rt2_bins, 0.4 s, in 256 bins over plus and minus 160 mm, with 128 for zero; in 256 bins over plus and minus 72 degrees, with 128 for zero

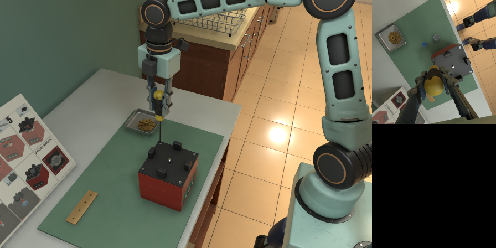R 523 -53 298, 0 1 -100, -98 21 0, 31. Base. Camera 223 575 855, 24 -70 -67, -93 -36 5

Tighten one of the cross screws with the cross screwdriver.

0 127 128 124 128 128 67 255 128 128 128
